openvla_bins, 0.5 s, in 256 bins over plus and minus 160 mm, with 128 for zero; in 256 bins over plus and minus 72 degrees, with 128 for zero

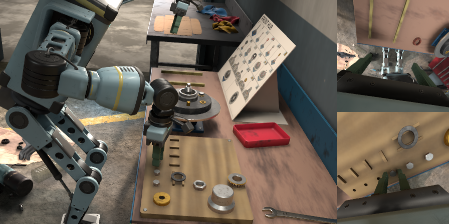R -31 138 1141, -8 89 44, -26 41 -87, 27. L 25 -360 1721, -30 94 16, 8 19 -98, 110. Base. Camera 654, 7 -89 -45

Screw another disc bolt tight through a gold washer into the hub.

128 130 129 128 128 128 0 128 128 128 128 128 128 255 128 128 128
